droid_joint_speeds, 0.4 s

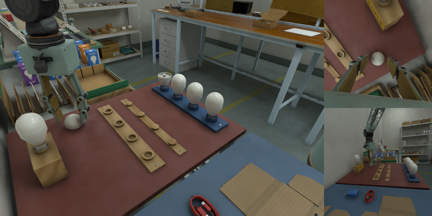R joints 44 57 67 0 56 -94, 734 -690 46, 0 -1 -100, 76 -64 0, 75. Torso joints 115. Base. Camera 813 -87 436, -51 -65 -57, -79 61 0

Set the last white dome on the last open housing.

[0.00, 0.03, 0.00, 0.00, -0.02, 0.00, 0.70, 0.000, 0.000, 0.000, 0.000]
